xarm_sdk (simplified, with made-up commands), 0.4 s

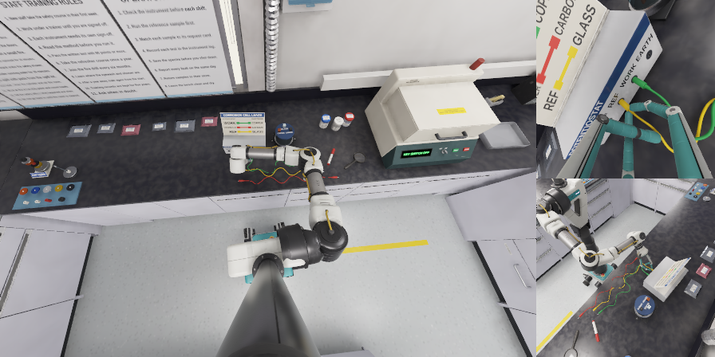R 636 55 55, 65 -10 -75, -74 11 -66, 39, tips 0 54 155, 9 10 197, -5 10 198. Base. Camera 30 -12 1107, 36 -6 -93, -16 -99 0
arm.set_servo_cartesian([636.1, 55.0, 54.6, -138.7, 0.0, -98.5])
arm.set_gripper_position(191)
arm.move_thumb(0.0, 53.6, 154.6)
arm.move_index(9.3, 9.6, 197.2)
arm.move_middle(-4.9, 9.9, 197.5)
base.move(0.0, 0.0, 0.0)

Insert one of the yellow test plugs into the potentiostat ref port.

arm.set_servo_cartesian([625.0, 54.8, 49.6, -137.8, 0.0, -98.7])
arm.set_gripper_position(181)
arm.move_thumb(0.0, 53.7, 154.5)
arm.move_index(-6.4, -1.4, 191.6)
arm.move_middle(14.1, -4.8, 188.3)
base.move(0.1, -0.1, 0.0)
